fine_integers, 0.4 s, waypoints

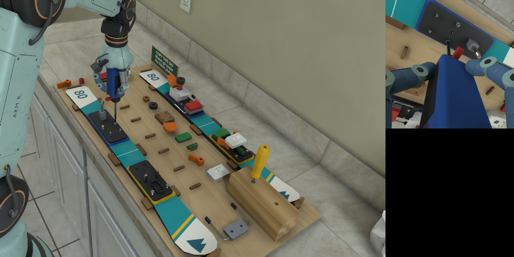R 379 277 175, 1 5 -100, 1 100 5, 40, tips 0 -25 144, 25 15 145, -26 16 145. Base. Camera -21 -519 750, 53 58 -62, 80 -59 13
37911,27712,17478,229,31329,802,3960,0,-2450,14370,2494,1454,14541,-2554,1579,14529,0,0,0

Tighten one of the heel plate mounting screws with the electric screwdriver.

37920,27698,16690,236,31444,542,2559,0,1202,11924,-2223,-1323,10242,2141,-1224,10426,20,-40,0
